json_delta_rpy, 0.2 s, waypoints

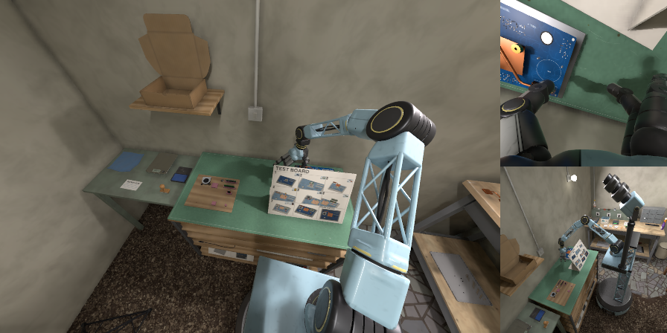R 807 133 916, -2 3 -100, -44 90 4, 97, tips 0 -66 176, 30 120 161, 0 55 178, -30 124 157. Base. Head 15 48. Camera 17 223 1741, 65 17 -74, 26 -97 0

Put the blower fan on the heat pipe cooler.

{"arm": {"position": {"x": -14.2, "y": 57.3, "z": 1.0}, "rotation": {"roll": 0.1, "pitch": 0.0, "yaw": -0.7}, "grip": 0.52, "thumb": {"thumb_x": 0.0, "thumb_y": 8.9, "thumb_z": 0.1}, "index": {"index_x": 0.0, "index_y": 4.5, "index_z": -4.3}, "middle": {"middle_x": 0.0, "middle_y": -11.0, "middle_z": 0.0}, "ring": {"ring_x": 0.0, "ring_y": -0.4, "ring_z": 0.4}}}
